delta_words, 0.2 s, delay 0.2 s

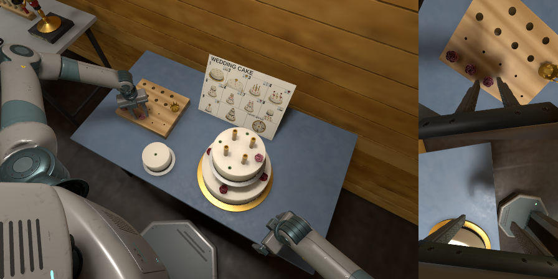R 182 964 95, -10 99 10, -69 0 -72, 128. L -378 1040 658, 0 100 -1, 96 1 28, 48. Base. Camera 1116, -3 90 44, 100 3 0

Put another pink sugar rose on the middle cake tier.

R right 0 L down 14 tipaway 0 B500500500
